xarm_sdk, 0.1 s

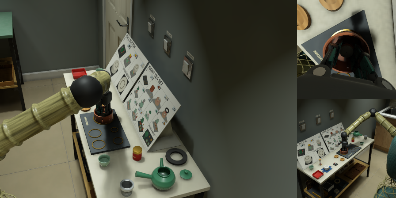R 758 -14 43, 1 0 -100, 54 -84 0, 35. Base. Camera 125 -1215 1099, 51 65 -57, 82 -57 7
arm.set_servo_cartesian([758.4, -13.7, 43.3, 179.7, -0.4, 32.6])
arm.set_gripper_position(268)
base.move(0.0, 0.0, 0.0)

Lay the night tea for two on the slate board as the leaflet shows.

arm.set_servo_cartesian([758.6, -14.0, 43.1, 179.7, -0.4, 32.6])
arm.set_gripper_position(345)
